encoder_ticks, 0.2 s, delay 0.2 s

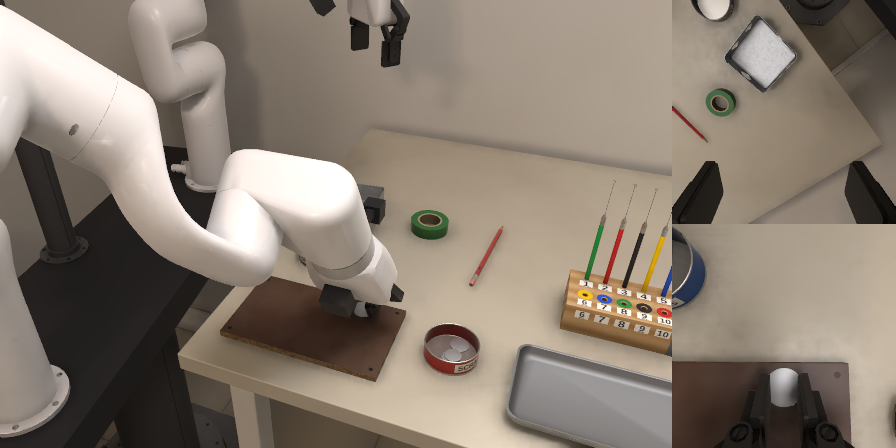R joints 111 -23 -98 132 9 35 -79, 516 -170 39, 7 48 -87, 99 -14 0, 21. L joints 19 -8 2 100 1 87 -117, 463 164 270, 0 -1 -100, -66 75 -1, 89. Camera 635 -772 566, -21 81 -55, 97 24 -1
3310,1792,929,3555,2153,2447,1146,21,2269,1960,2075,3190,2059,3039,715,89

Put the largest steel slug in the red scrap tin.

3371,1789,898,3544,2147,2430,1177,21,2269,1960,2075,3190,2059,3040,715,89
